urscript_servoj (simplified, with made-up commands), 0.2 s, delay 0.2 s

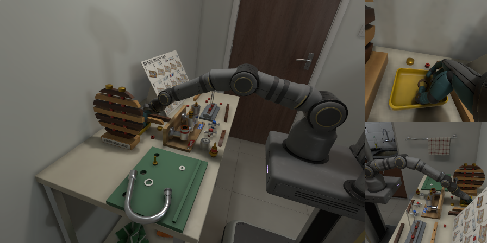R joints -3 70 -9 51 12 17 35, 740 7 14, 23 35 -91, 84 -54 0, 17, tips 14 18 91, 14 60 92, 5 37 59. Torso joints 573. Base. Camera 303 693 493, 27 -83 -49, -94 -34 6
servoj([-0.0527, 1.2149, -0.1552, 0.8864, 0.2062, 0.2884, 0.6035])
rq_move(200)
set_thumb([0.014, 0.018, 0.091])
set_index([0.014, 0.060, 0.092])
set_middle([0.005, 0.037, 0.059])
set_torso([0.573])
set_base([0.000, 0.000, 0.0000])

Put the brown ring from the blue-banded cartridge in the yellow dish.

servoj([-0.0581, 1.1295, -0.1619, 0.9288, 0.2028, 0.3320, 0.6029])
rq_move(198)
set_index([0.013, 0.061, 0.092])
set_middle([0.005, 0.037, 0.060])
set_base([0.000, 0.000, -0.0002])
